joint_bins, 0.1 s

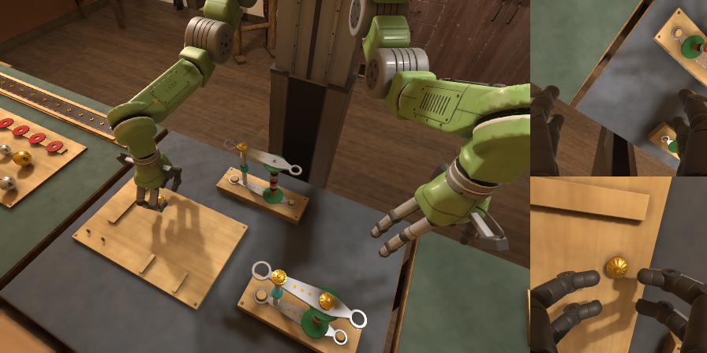R joints -2 -20 68 42 145 109 -42, 477 -183 894, 0 0 -100, -99 -16 0, 36, tips 18 -26 131, 18 26 131, -18 26 131, -18 -26 130. L joints 30 -20 81 57 105 165 -159, 421 394 1081, 0 0 -100, 59 -81 0, 126, tips 18 74 147, 18 -74 147, -18 -74 147, -18 74 147. Torso joints 843. Base. Camera 768 258 1540, -57 -28 -77, -45 89 1

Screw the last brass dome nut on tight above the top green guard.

128 130 124 127 130 124 128 72 128 128 128 128 128 128 128 128 128 128 128 128 128 128 128 128 128 128 128 255 128 128 128 128 128 128 128 128 128 128 128 128 128 128 128 128
